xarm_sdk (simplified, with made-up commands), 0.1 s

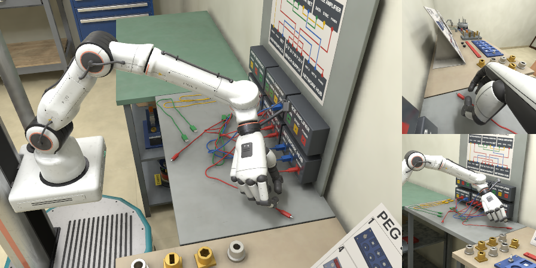R 714 -363 46, 43 -27 -86, -53 -85 0, 5, tips 24 48 154, 25 86 157, 9 62 105, -14 57 94, -30 56 84. Base. Camera 428 -953 775, 11 78 -62, 99 -16 -3
arm.set_servo_cartesian([714.5, -362.7, 46.4, 180.0, -30.6, -31.9])
arm.set_gripper_position(33)
arm.move_thumb(24.5, 47.7, 154.4)
arm.move_index(25.5, 86.4, 156.5)
arm.move_middle(9.1, 62.1, 105.3)
arm.move_ring(-13.9, 57.2, 93.8)
arm.move_little(-30.3, 55.8, 84.3)
base.move(0.0, 0.0, 0.0)

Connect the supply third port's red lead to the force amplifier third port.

arm.set_servo_cartesian([720.1, -369.5, 40.7, 180.0, -30.6, -32.3])
arm.set_gripper_position(34)
arm.move_thumb(24.5, 47.4, 154.5)
arm.move_index(25.5, 86.2, 156.5)
arm.move_middle(8.7, 61.4, 104.8)
arm.move_ring(-14.0, 57.3, 93.6)
arm.move_little(-30.1, 55.8, 84.4)
base.move(0.2, -0.1, 0.0)
